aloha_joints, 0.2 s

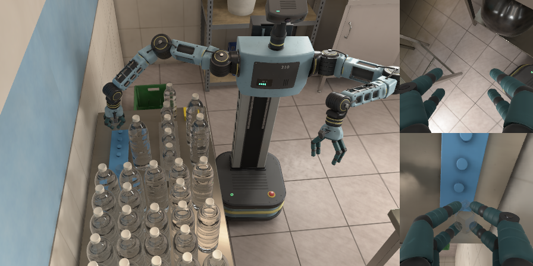R joints 73 117 -108 72 101 -59 29, 110 -747 102, -7 -12 -99, 26 -96 10, 11, tips 19 -14 130, 19 13 130, -19 12 130, -19 -15 130. L joints 104 55 -95 121 79 -78 109, 485 159 294, 41 -7 -91, -70 -66 -27, 71, tips 19 43 131, 19 -44 131, -19 -44 131, -19 44 131. Torso joints 681. Base. Camera 1386 -366 1371, -69 2 -72, 2 100 1
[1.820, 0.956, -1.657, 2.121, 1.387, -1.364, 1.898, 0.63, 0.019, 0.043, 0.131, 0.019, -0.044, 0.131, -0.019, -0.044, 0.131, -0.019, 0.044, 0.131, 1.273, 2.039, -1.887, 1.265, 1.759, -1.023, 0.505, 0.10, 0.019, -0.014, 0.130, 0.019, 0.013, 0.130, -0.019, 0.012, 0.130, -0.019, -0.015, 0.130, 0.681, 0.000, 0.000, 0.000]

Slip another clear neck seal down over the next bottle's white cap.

[1.820, 0.956, -1.657, 2.120, 1.387, -1.363, 1.897, 0.63, 0.019, 0.043, 0.131, 0.019, -0.043, 0.131, -0.019, -0.043, 0.131, -0.019, 0.044, 0.131, 1.182, 2.169, -1.594, 1.492, 1.708, -1.240, 0.629, 0.00, 0.019, -0.005, 0.126, 0.019, -0.002, 0.124, -0.019, -0.003, 0.123, -0.019, 0.000, 0.123, 0.681, 0.000, 0.000, 0.000]
